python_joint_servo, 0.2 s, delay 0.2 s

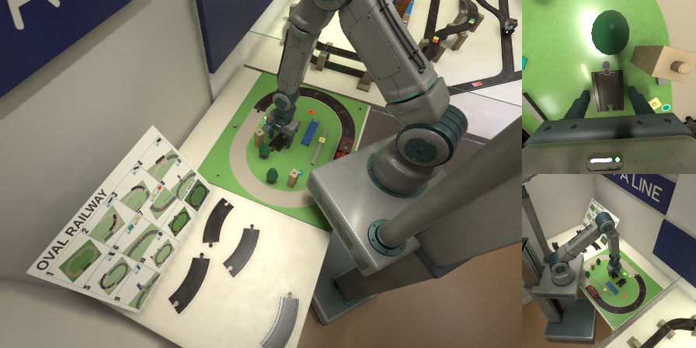R joints -24 49 1 124 -10 7 -82, 414 166 819, 1 0 -100, 89 46 1, 70. Torso joints 613. Base. Camera -109 516 1617, 45 -23 -86, -43 -90 2
arm.servo_j([-0.417, 0.850, 0.026, 2.171, -0.182, 0.117, -1.437])
arm.gripper.move(0.070)
torso.move(0.613)
base.move(0.000, 0.000, 0.000)

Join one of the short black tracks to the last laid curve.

arm.servo_j([-0.418, 0.847, 0.026, 2.174, -0.186, 0.117, -1.441])
arm.gripper.move(0.042)
